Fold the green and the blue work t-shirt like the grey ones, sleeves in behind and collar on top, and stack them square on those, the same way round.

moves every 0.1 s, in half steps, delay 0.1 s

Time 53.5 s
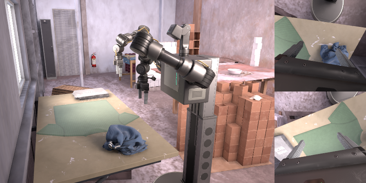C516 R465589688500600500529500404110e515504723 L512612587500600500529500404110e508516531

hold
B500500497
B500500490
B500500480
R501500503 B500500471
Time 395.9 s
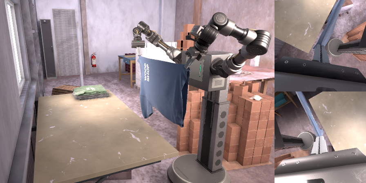C516 R507549693508582443401500486002e538515780 L571549544464582545578500562003e655514524

R508544503 L506544500
R509554505 L506554500
R511554504 L506554500
R511554504 L506552502501502498500
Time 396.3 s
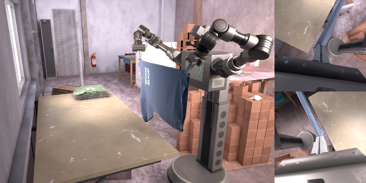C516 R509559693508582443401500486002e537522784 L572560544464582545578500562003e658522520

R509554505 L506552502
R505554504 L504552499
R501556503 L503556499
R500556500 L503556499
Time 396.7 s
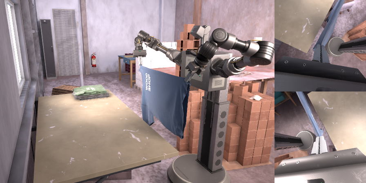C516 R510571693508582443401500486002e536529787 L572571544465582546579499561003e659529517

R500554500e499520510 L503554499
R501554503 L502554501
R501554503500502500500 L502554501e506522494
R499556502 L500554500e506518496
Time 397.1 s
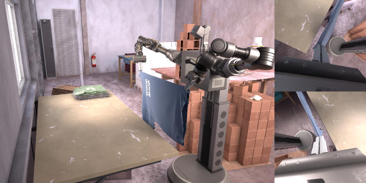C516 R510583693508582443401500486002e535533788 L572583544465582546579499561003e660534516

R499556502 L500556500
R499554502 L501556498
R499554502 L501554498
R496554501502500501500 L499554497498500499500e496528492
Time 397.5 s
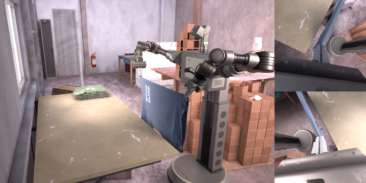C516 R510595693508582443401500486002e534539789 L572595544465582546579499561003e661539514

R494554500 L495554496
R491552497504502501500 L491552495498498499500
R489552496 L491550497498498499500
R490552499502502501500e489510490 L493552496
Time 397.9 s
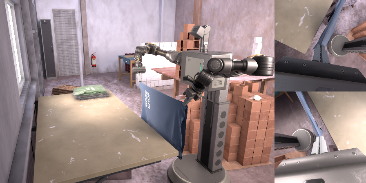C516 R508607692508583445401500487002e531543787 L570607544465583544578500562003e658544513

R490550499502502501500 L491552495496498499500
R491550497504502501500 L491550495
R491552497 L491550495499498497500
R485546495504502501500 L487546494499498497500e475522498
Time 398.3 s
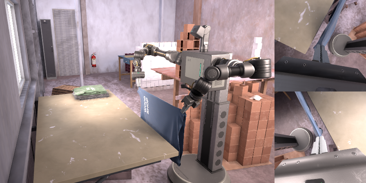C516 R506618692507584446401500487002e528545784 L568618543466584543578500563003e654546513

R479540493 L482540492496500499500
R479536493504502501500 L480538489496500499500
R479536493504502501500 L480536491497498497500
R479536493504502501500 L480536491
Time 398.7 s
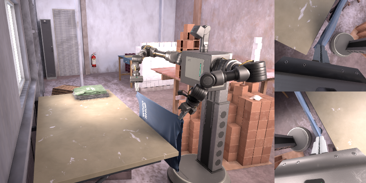C516 R501626690506585448401500489002e524548779 L564627541467585541577500563003e648549512

R479536493504502501500 L480536491496498499500
R479538493504502501500 L480536489496498499500
R477536492504502501500 L478534489497500497500
R470532490504502501500 L471532486
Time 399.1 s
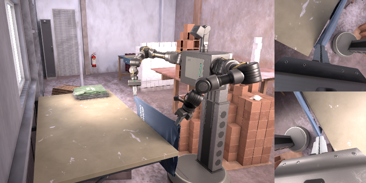C516 R497635688505586450401500490002e520551774 L559635539468587539577500564003e641551513

R462530487504502501500e480504466 L463532484496498499500
R457530484504502501500e478504459 L459530482
R457530484504502501500e478510459 L458528482496498499500
R457530484504502501500e479510461 L459530482497498497500
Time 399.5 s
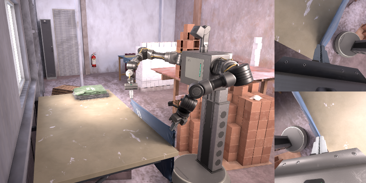C516 R488642684505588452400500491002e515553766 L551642535469588537576500565003e630554515

R461526485 L461526483
R475516492502502501500 L476516490498498499500
R492504497
L503498499
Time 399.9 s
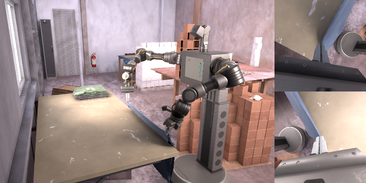C516 R482646682504588453400500491002e513555760 L545646533470588536576500565003e623556516

hold
hold
hold
hold
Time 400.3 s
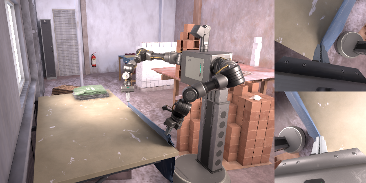C516 R483645682504588453400500491002e513555760 L545645533469588535576500566003e624556516

B501500500
B502500500
B502500500
B503500500
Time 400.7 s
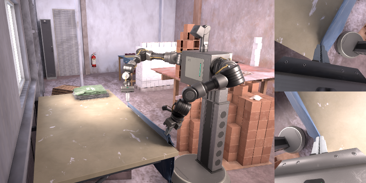C516 R482645682504588453400500491002e512555760 L545645533469588535576500566003e623556516

B504500500
B505500500
B505500500
B505500500
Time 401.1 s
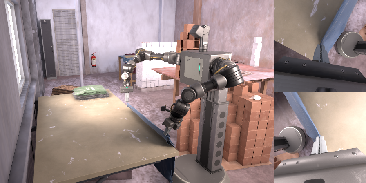C516 R480645681504588453400500491002e511555759 L543645532469588535576500566003e621556515

B506500500
B507500500
B508500500
B508500500
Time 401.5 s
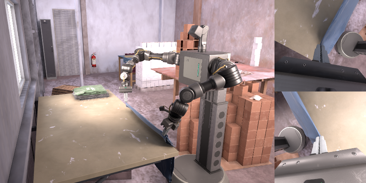C516 R478645680504588453400500491002e508555758 L540645531469588535576500566003e618556514

B509500500
B509500500
B510500500
B510500500
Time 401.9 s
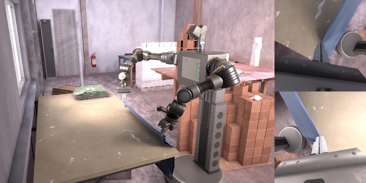C516 R474645678504588453400500491002e504555756 L536645529469588535576500566003e615556512

B511500500
B511500500
B512500500
B513500500
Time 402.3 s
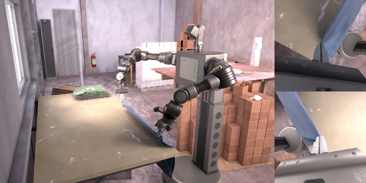C516 R469645676504588453400500491002e500555754 L532645527469588535576500566003e610556510

B513500500
B514500500
B514500500
B514500500
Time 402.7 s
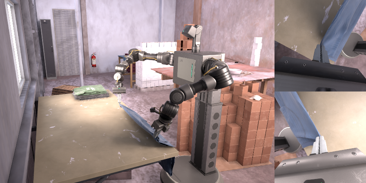C516 R464645674504588453400500491002e494555752 L526645525469588536576500566003e605556508

B514500500
B515500500
B515500500
B516500500
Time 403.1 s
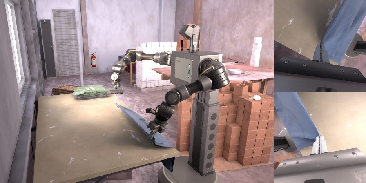C516 R458645671504588453400500491002e488555749 L520645522469588535576500566003e599556505

B516500500
B516500500
B516500500
B517500500
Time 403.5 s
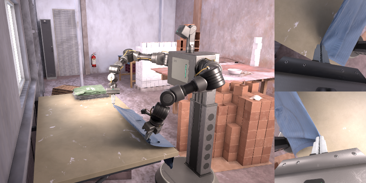C516 R451645668504588453400500491002e482555746 L514645520469588535576500566003e592556503

B517500500
B517500500
B517500500
B517500500
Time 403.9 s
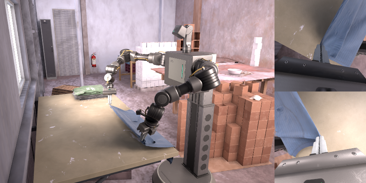C516 R444645665504588453400500491002e475555743 L507645517469588535576500566003e585556500

B517500500
B517500500
B517500501
B518500501
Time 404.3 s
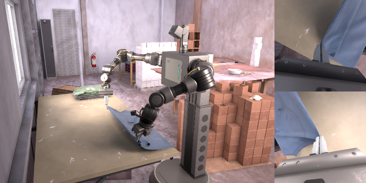C516 R437645662504588453400500491002e468555740 L500645513469588535575500566003e578556497

B518500500
B517500500
B517500500
B517500500
